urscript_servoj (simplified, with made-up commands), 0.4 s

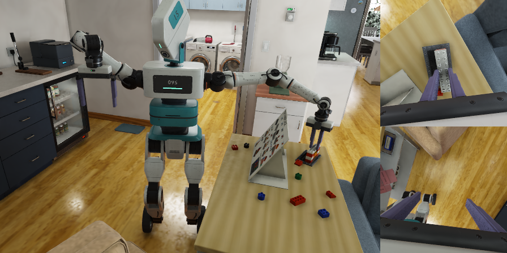R joints -21 135 40 97 -48 93 -147, 406 -307 393, 0 0 -100, 0 -100 0, 128. L joints 43 101 -85 47 -54 67 -100, 149 803 85, 0 1 -100, 64 77 1, 25. Torso joints 349. Base. Camera 1542 115 812, -91 -1 -41, -3 100 3
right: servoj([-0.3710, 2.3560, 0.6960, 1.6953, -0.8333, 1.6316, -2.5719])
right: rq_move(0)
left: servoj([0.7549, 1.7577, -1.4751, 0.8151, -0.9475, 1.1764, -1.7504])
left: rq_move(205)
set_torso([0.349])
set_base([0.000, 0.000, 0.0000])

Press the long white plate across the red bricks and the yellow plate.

right: servoj([-0.3740, 2.3728, 0.7032, 1.6893, -0.8248, 1.6337, -2.5648])
left: servoj([0.7489, 1.6980, -1.5257, 0.7505, -0.9043, 1.1575, -1.7843])
left: rq_move(255)
set_torso([0.347])
